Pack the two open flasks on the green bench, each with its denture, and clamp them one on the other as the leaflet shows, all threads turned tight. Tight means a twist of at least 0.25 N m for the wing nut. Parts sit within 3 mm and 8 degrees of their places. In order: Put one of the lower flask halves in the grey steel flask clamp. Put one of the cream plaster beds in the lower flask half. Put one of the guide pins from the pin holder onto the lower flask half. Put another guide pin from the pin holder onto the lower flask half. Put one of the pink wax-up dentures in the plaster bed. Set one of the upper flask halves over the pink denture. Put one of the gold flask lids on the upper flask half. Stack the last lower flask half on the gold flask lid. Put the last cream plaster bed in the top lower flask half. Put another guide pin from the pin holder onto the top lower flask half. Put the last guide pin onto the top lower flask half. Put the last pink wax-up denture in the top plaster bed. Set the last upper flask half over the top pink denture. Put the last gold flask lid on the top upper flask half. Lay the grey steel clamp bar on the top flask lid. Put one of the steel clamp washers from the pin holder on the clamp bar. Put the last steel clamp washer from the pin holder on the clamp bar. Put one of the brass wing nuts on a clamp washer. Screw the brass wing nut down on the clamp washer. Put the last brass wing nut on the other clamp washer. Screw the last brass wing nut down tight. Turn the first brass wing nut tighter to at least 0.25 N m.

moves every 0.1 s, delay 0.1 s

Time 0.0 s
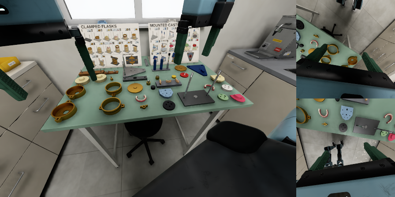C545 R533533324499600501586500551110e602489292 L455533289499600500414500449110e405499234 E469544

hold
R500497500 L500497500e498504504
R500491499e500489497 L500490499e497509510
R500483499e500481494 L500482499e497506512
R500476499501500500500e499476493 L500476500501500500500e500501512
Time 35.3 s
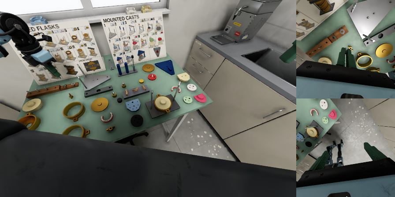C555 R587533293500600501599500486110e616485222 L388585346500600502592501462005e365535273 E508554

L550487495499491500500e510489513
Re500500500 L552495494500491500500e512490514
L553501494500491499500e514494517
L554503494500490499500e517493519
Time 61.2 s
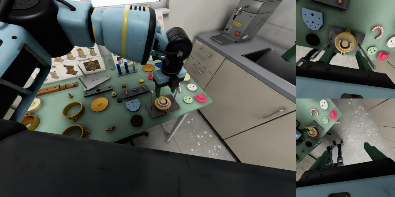C555 R587532293500600501599500486110e616484222 L517585320499600502593500537067e443516307 E508554

L484458499500502501500e482480493
L471471498500504500500e471485495
L459485498500507500500e460491496
L452499497499509500500
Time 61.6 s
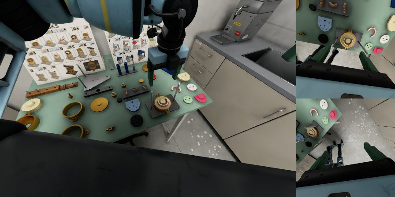C555 R587532293500600501599500486110e616484222 L510570320499600502594500534098e436510305 E508554

L449505496499510500500
L448507496500510500500
L449508496500510500500
L449510496499509501500
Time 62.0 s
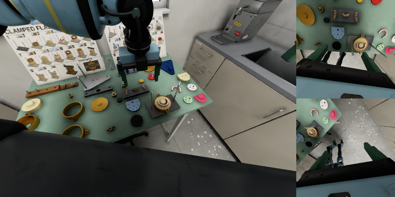C555 R587532293500600501599500486110e616484222 L486572318500600502598500518106e408513301 E508554

L449513497500509501500
L450515497500510500500e454513480
L450515496500509500500
L450515496500509501500
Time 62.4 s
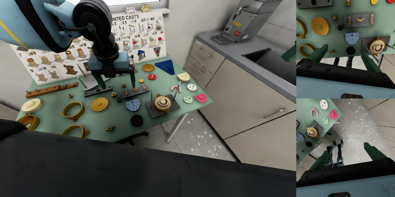C555 R587532293500600501599500486110e616484222 L464577316500600501600499504106e388519292 E508554

L449516496499509501500
L449515497499510500500
L450515496500510500500
L450515496500509501500e469516464
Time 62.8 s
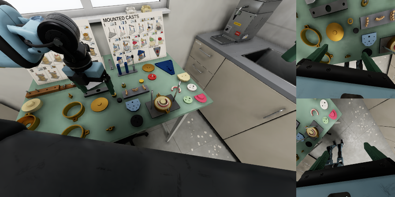C555 R587532293500600501599500486110e616484222 L444583314501600501600500491106e374527283 E508554

L449515496500509501500
L450514496500509501500
L449515496499509501500
L453518497500509500500
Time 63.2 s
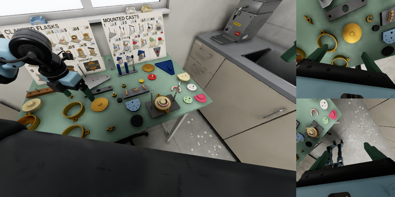C555 R587532293500600501599500486110e616485222 L420591312500600500597500475106e359538262 E508554

L460524497500507500500
L472527497500505501500
L486526499
L496520500
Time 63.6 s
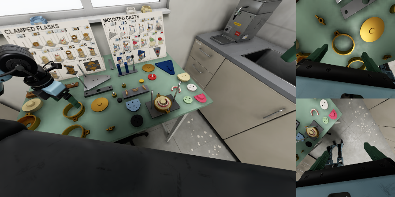C555 R587532293500600501599500486110e617485222 L405600311501600500594500466106e355543253 E508554

L499511500
L500505500
hold
hold
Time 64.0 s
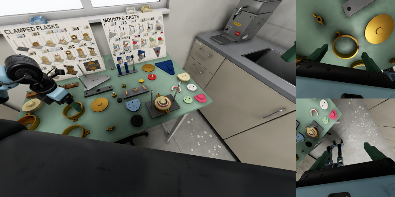C555 R587532293500600501599500486110e616484222 L404606311500600500594500466106e355544252 E508554

hold
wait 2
L500510499
L499519498499499499500
L499521499
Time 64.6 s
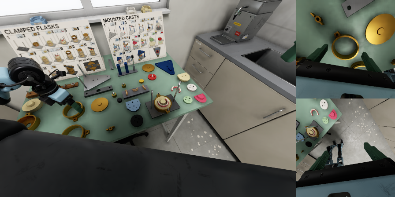C555 R587532293500600501599500486110e616484222 L404610311501600500594499466106e355544252 E508554

L500517500
L500510500
L500503500
hold
